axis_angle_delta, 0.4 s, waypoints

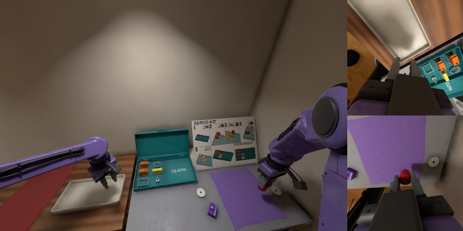R 342 -492 915, 0 -1 -100, 3 -100 1, 32. L 520 180 912, 0 0 -100, 63 -77 0, 29. Base. Camera 139 -23 1426, 85 -21 -47, -24 -97 0

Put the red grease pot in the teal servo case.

right position: 10.6 16.2 -0.2; rotation: 0.03 0.00 1.00 14.8; gripper: 0.0
left position: 0.0 0.0 0.0; rotation: -0.99 -0.17 0.01 0.1
base: 0.0 0.0 0.0
